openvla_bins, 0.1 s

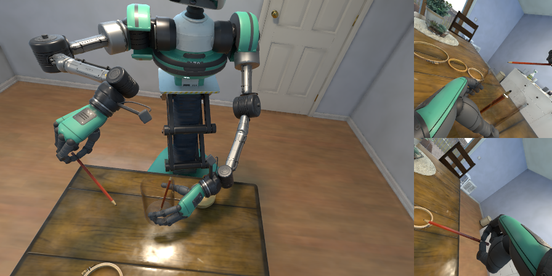R -323 53 537, -45 76 47, -41 29 -86, 0, tips 17 36 107, 19 53 109, 6 44 67, -10 41 60, -22 40 55. L -148 193 680, -96 5 26, 16 -65 74, 94, tips 16 10 123, 21 -98 125, 4 -99 125, -13 -97 122, -27 -96 107. Camera 688, 11 -74 -67

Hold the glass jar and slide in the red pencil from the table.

132 126 124 133 115 122 0 128 128 128 128 128 128 128 128 128 128 128 128 128 128 128 128 128 128 128 128 128 211 128 128 128 128 128 128 128 128 128 128 128 128 128 128 128
